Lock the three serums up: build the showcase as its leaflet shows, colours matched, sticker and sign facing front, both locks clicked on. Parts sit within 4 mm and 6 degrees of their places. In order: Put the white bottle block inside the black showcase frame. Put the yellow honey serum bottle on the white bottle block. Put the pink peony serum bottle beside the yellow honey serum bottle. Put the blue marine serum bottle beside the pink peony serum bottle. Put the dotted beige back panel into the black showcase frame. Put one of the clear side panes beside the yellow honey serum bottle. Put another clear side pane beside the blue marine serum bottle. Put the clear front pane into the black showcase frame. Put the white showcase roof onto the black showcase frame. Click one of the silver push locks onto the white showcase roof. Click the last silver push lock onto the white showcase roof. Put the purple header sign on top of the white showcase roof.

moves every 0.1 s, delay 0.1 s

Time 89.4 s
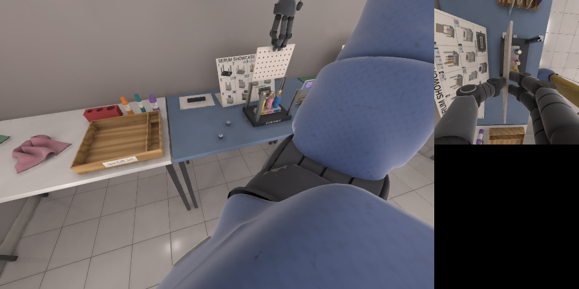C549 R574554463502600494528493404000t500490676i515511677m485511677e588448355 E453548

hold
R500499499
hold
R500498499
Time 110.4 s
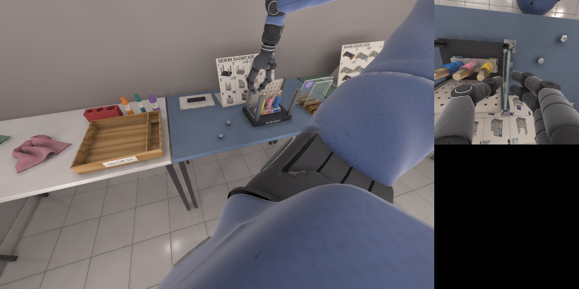C548 R554597439493600498404492473013t500482676i515517678m485517678e625480357 E453548

R507461501500497500500
R521464505500491500500
R536475509500485500500
R546487512500481500500e492484491
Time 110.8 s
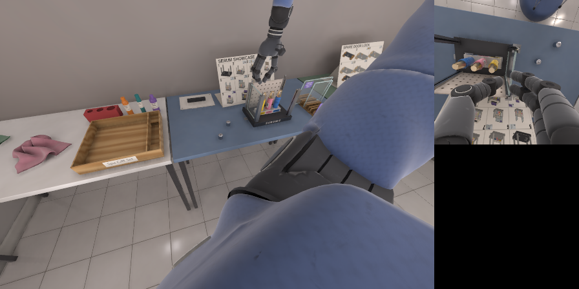C548 R560583442493600497407492463013t500482676i515517678m485517678e624472352 E453548

R550495513500480499500
R551498514500479499500
R551498514501479499500
R550498513501479499500
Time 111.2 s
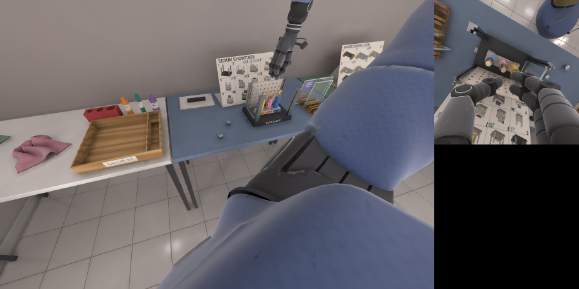C548 R582581448494600495423492437013t500482676i515517678m485517678e620465348 E453548

R550498512501479499500
R551498513501479499500
R551498513501480499500
R551498513501480500500
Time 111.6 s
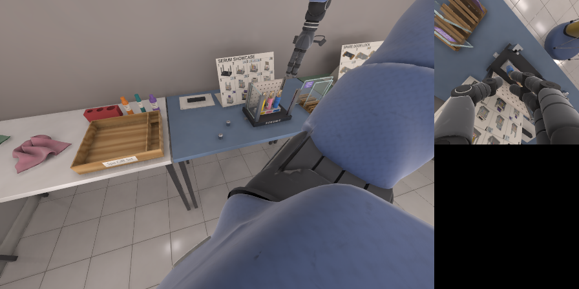C548 R604581455496600494447492416013t500482676i515517678m485517678e616462349 E453548

R550498513501479499500
R550498513501479499500
R550498512501479499500
R551498513501479499500
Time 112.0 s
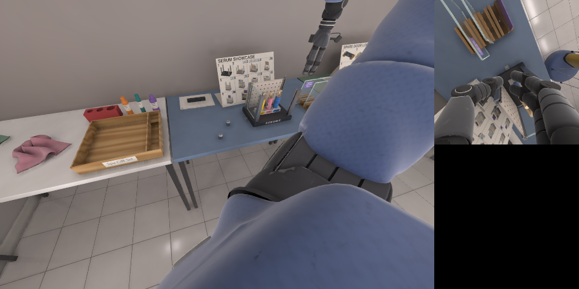C548 R627581461498600493476493403013t500482676i515517678m485517678e609461354 E453548

R550498513501480499500
R550498513501480499500
R549500512501480499500
R545506511501481500500
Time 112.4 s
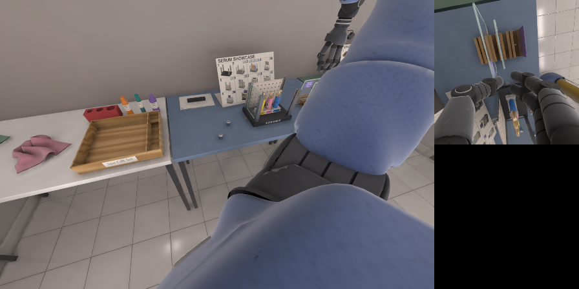C548 R649581467500600493507493401013t500482676i515517678m485517678e604465363 E453548

R539514509501484500500
R525521505501490499500
R511524501501495499500
R503519499
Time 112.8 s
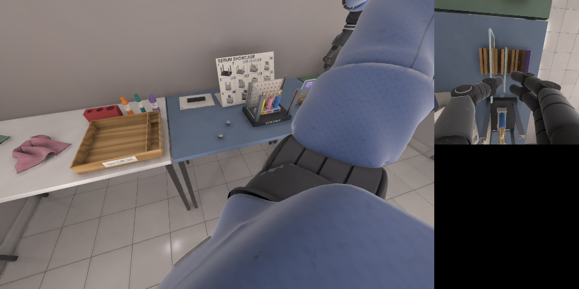C548 R663588471501600493527493404013t500482676i515517678m485517678e604474371 E453548

R500512498
R499505498
hold
hold
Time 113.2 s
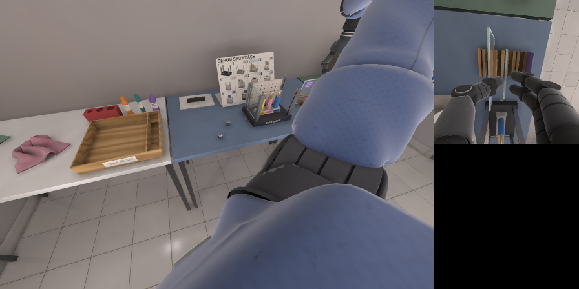C548 R664593471502600493528493404013t500482676i515517678m485517678e606477371 E453548

hold
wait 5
R499503498
R499508498
R499513498
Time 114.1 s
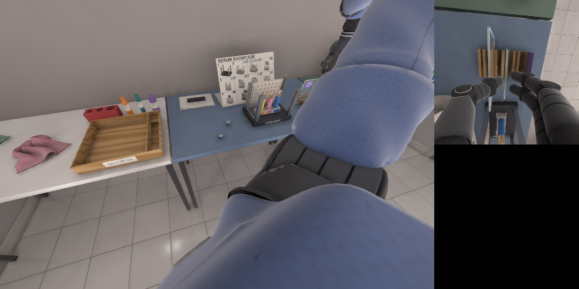C548 R664594471502600494528493404013t500482676i515517678m485517678e607477372 E453548

R500515498
R500514498
R500511498t500504500i500496500m500496500
R499506498m500495500
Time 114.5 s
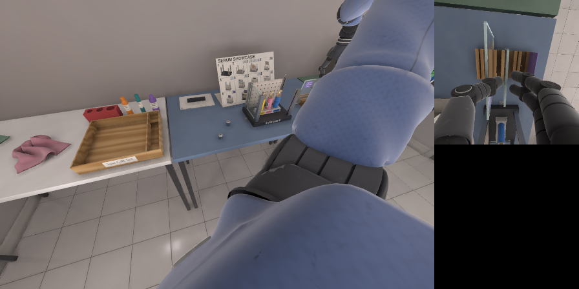C548 R663601471501600493527493404013t500482676i515517678m485517678e608480372 E453548

R499502498t500505500i500495500m500495500
Rt500505500i500495500m500495500
Rt500504500i500495500m500495500
Rt500499500i500495500m500495500
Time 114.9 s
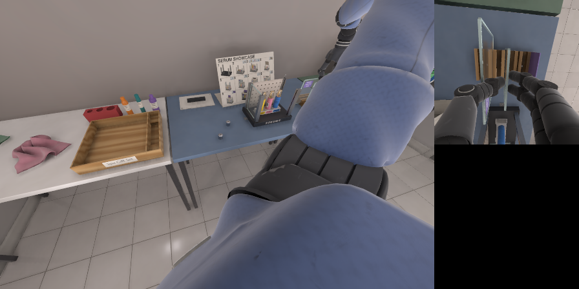C548 R663603471502600493527493404003t500487676i515512678m485512678e609481372 E453548

Rt500504498i500497498m500496498
R500499499t500513494i500492496m500491495
Rt500522490i500487494m500487493
Rt500522489i500486493m500485493
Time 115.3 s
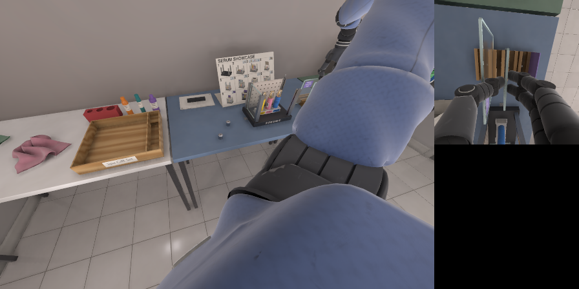C548 R663603471502600493528493404000t500487676i515510678m485510678e609481373 E453548

Ri500485493m500484493
hold
hold
R500491498
R500483498
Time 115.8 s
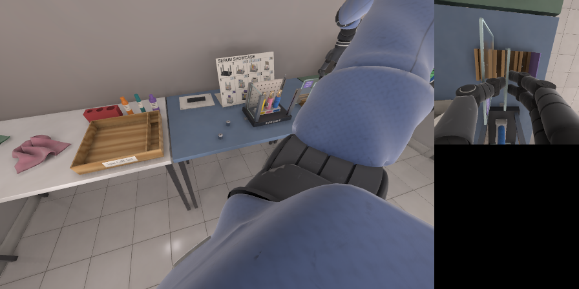C548 R663603471502600493528493404000t500489676i515510677m485510678e609481373 E453548

R499472498
R499463498
R499458498
R498459496500502500500
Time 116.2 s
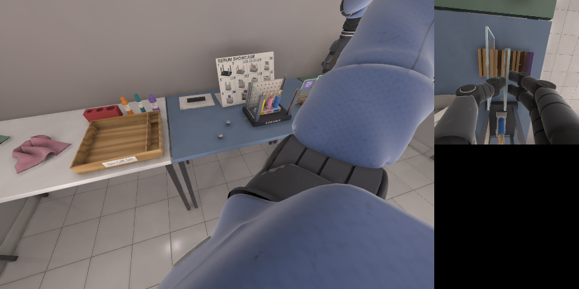C548 R663591471502600494528494404000t500489676i515510677m485510678e606476371 E453548

R493457490500507500500
R485456483500514500500
R476461475500522500500
R469467470500528501500
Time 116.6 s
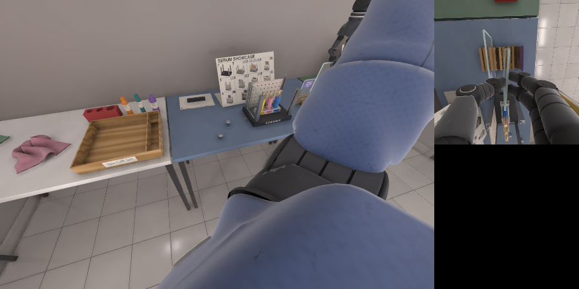C549 R659573466501600494512494401000t500489676i515510677m485510678e602466365 E453548

R465472472500531501500
R463473476499532501500
R461474480498533501500e509494484
R459475483499533501500e510496487
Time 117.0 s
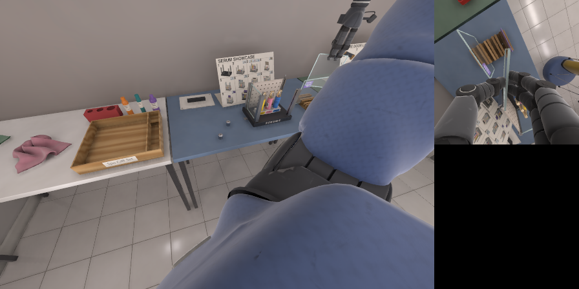C548 R644561456498600495466495406000t500489676i515510677m485510678e605454350 E453548

R458474488499532501500e506497490
R456473491499532501500
R454473496499533501500
R454476500499532501500
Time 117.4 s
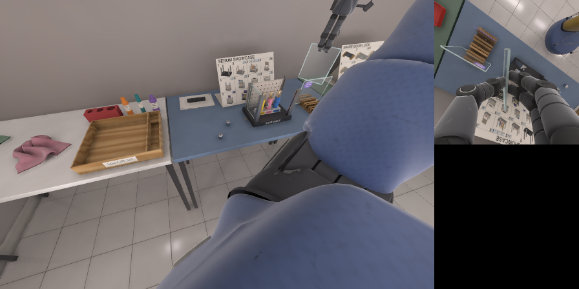C548 R625550451496600497426495433000t500489676i515510677m485510678e610451340 E453548

R456485504499530501500e499505509
R461497506499526501500e497505511
R475512504499517501500e502509511
R489520501500507501500e511515509
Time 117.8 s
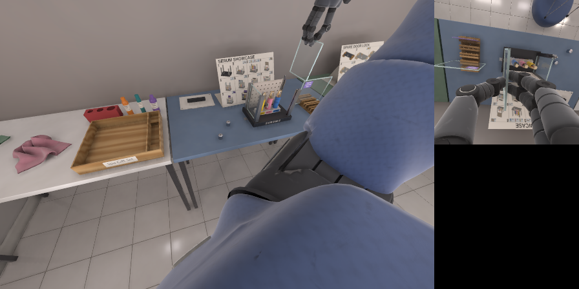C548 R608546454495600498405494469000t500489676i515510677m485510678e610451340 E453548

R498519499e513515507
R500511498e508511506
R499504497500500501500e503507506
hold
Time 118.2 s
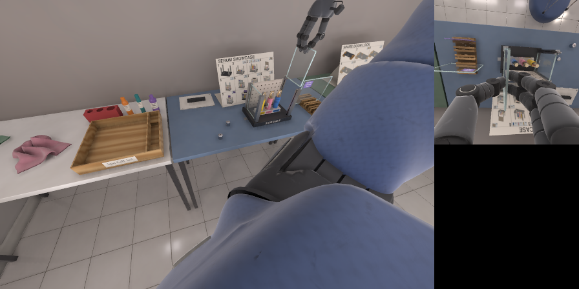C548 R606554454494600498404494472000t500489676i515510677m485510678e614455341 E453548

hold
hold
hold
hold
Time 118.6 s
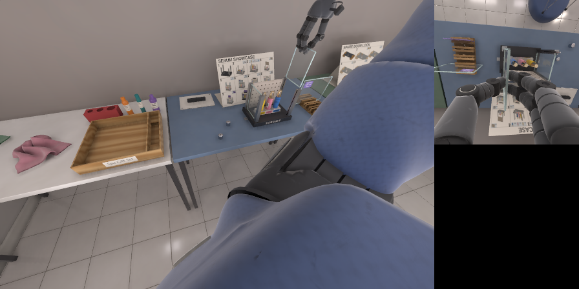C548 R606554454493600498404493472000t500489676i515510677m485510678e614455341 E453548

hold
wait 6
R499499501
R498500502
R499502500
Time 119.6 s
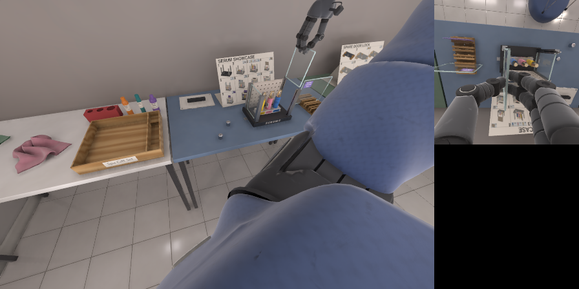C548 R606554455493600498404493472000t500489676i515510677m485510678e614455342 E453548

R500503499
R500503498
R500503498
R500504498
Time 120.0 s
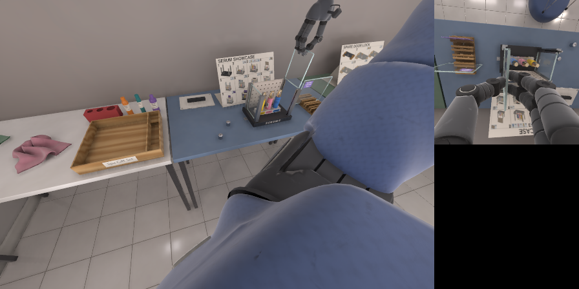C548 R606556455493600498404493472000t500489676i515510677m485510678e615456342 E453548

R500504498
R500504498
R500502498
hold
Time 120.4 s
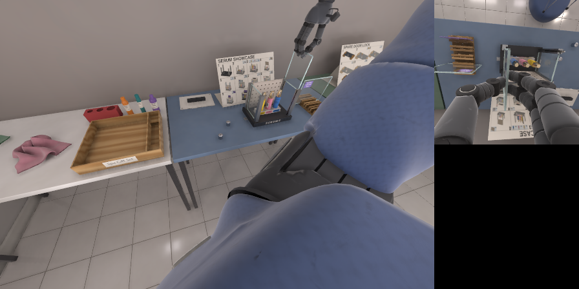C548 R606559455493600498404493472000t500489676i515510677m485510678e616457342 E453548

hold
R499502498
R500506498
R500509498
R500512498
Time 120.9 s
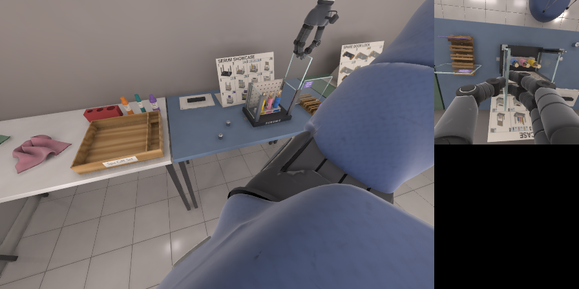C548 R606561455493600498404493472000t500489676i515510677m485510678e617459343 E453548

R500521498
R500529498
R500533498
R500534498
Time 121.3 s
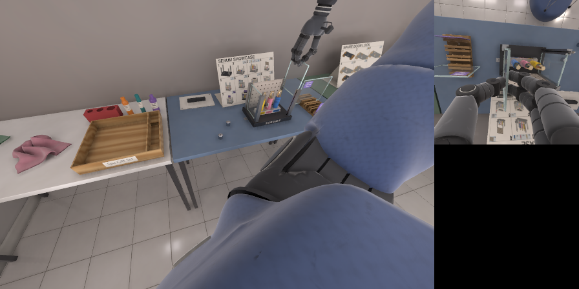C548 R606570455493600498404493472000t500489676i515510677m485510678e622464344 E453548

R500535497
R500534498
R500532498
R500528498
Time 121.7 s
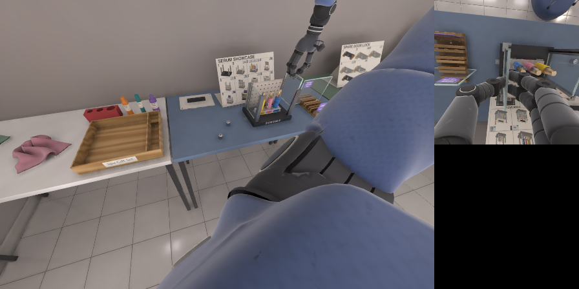C548 R606586455493600498404493472000t500489676i515510677m485510678e627472347 E453548

R500521498
R500514498
R500508498
R499505498
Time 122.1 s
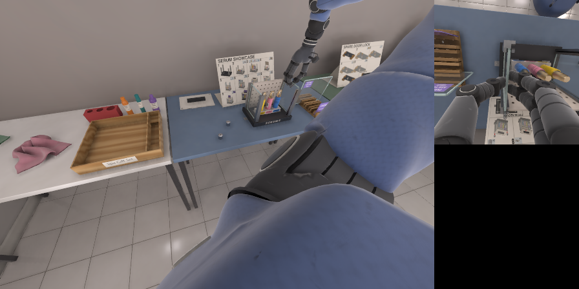C548 R606597455493600498404493472000t500489676i515510677m485510678e630478349 E453548

hold
R500499498
hold
hold
R500498498
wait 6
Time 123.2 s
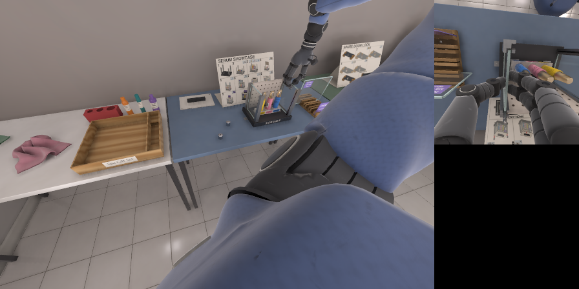C548 R606599455493600498404493472000t500488676i515510678m485510678e631479350 E453548

hold
Rt500514493i500489495m500488495
Rt500504498i500497499m500497499
Rt500499500i500501500m500501500
Rt500498500i500502500m500502500
Rt500497500i500503500m500503500
Rt500496500i500504500m500505500
Rt500495500i500505500m500505500
Rt500497500
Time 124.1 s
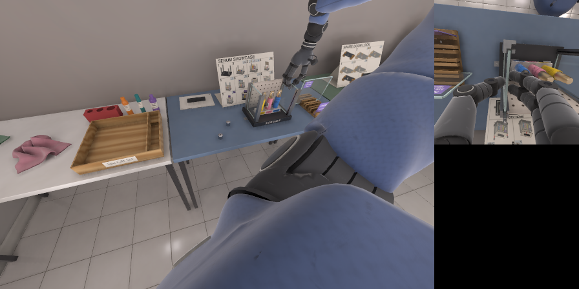C548 R606599455493600498404493472007t500484676i515514678m485514678e631479350 E453548

hold
hold
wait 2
R500491498
R501483498
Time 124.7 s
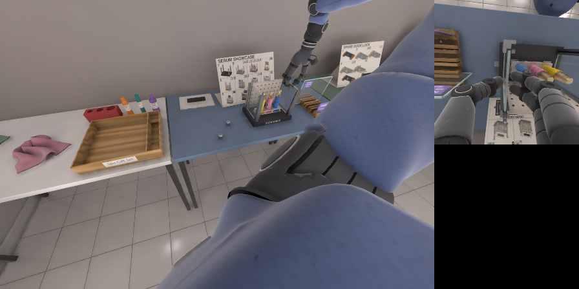C548 R606599455493600498404493472012t500482676i515517678m485517678e631479350 E453548

R502469499500498500500t500499500
R506460501500495500500
R519465508500484500500
R532477515500473500500
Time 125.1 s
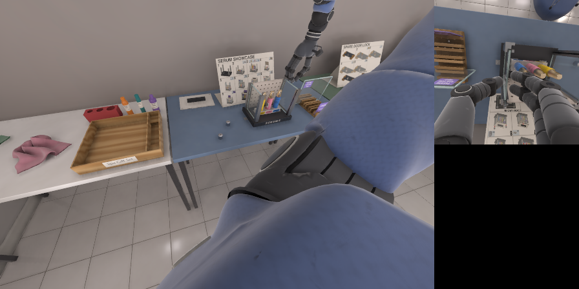C548 R607587455493600498405493469013t500482676i515517678m485517678e627472347 E453548

R539489519500468500500
R541496519500467500500
R541498518501467499500
R541497517501467499500
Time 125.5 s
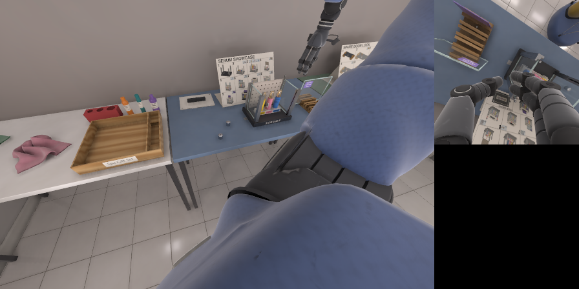C548 R623581463494600495429492430013t500481676i515517678m485517678e615466355 E453548

R541497516501467499500
R541497517501466499500
R541498517501466500500
R540499518501467500500
